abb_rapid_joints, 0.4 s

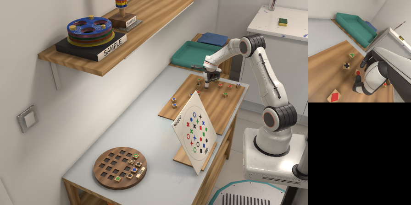R joints 55 43 91 -65 30 79, 416 -620 792, 1 -1 -100, -5 -100 1, 18, tips 24 40 155, 24 96 156, 8 62 105, -14 57 94, -30 55 85. Torso joints 485. Base. Camera 368 1173 1971, 18 -78 -60, -98 -22 -2
MoveAbsJ [54.9,42.5,91.5,-65.0,30.1,79.0], vmax, fine, tool0;
g_MoveTo 18.2;
Set_thumb [24.2,39.5,154.6];
Set_index [23.9,96.5,156.1];
Set_middle [8.3,61.5,105.1];
Set_ring [-14.3,56.8,94.0];
Set_little [-30.4,55.3,84.6];
Set_torso [485.4];
Set_base [0.0,0.0,0.0];

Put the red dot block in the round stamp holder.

MoveAbsJ [55.1,43.2,91.5,-66.3,29.5,80.7], vmax, fine, tool0;
g_MoveTo 12.2;
Set_thumb [24.1,42.8,154.6];
Set_index [24.1,89.1,156.3];
Set_middle [8.8,61.6,105.0];
Set_ring [-14.4,56.7,93.5];
Set_little [-30.0,55.5,84.4];
Set_base [0.0,0.1,0.0];
